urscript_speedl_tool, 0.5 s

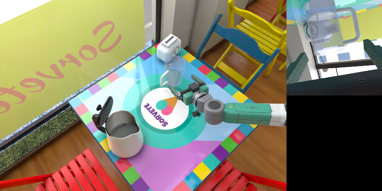R 145 788 553, -41 32 85, -90 1 -44, 110. Base. Camera 1677, -4 85 53, 100 4 0

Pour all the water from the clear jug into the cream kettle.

speedl(in_tool([0.010, -0.016, 0.046, 0.05, -0.08, 0.03]), a=5)
rq_move(0)
set_base([0.000, 0.000, 0.000])
